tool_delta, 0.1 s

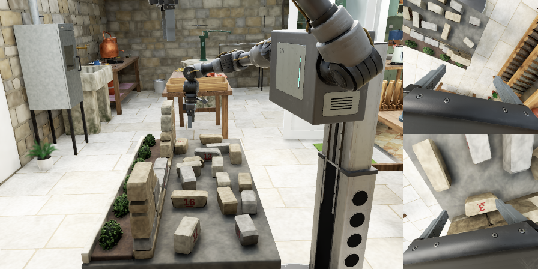R -77 545 1830, -5 100 0, -10 -1 -99, 110. L -88 31 919, 0 100 0, 19 0 -98, 110. Base. Camera 702, -1 32 95, 100 3 0

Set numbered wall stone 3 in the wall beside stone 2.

R501494504500498451500 L500500500 B500500500
